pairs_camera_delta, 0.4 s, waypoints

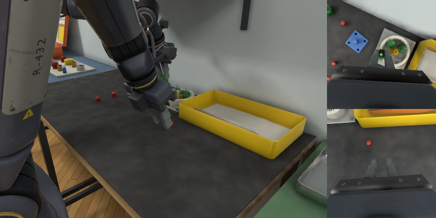R -3 28 578, 31 70 65, 70 29 -65, 27. L 0 -117 816, 21 67 71, 87 20 -45, 16. Base. Camera 1144, -1 -91 -41

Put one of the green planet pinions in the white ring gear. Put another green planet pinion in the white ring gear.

R: position x=+0 y=+2 z=-4 rotation rx=+0.0 ry=+0.0 rz=+0.0 | L: position x=+48 y=+20 z=-41 rotation rx=+0.1 ry=+0.1 rz=+0.0 grip=-16
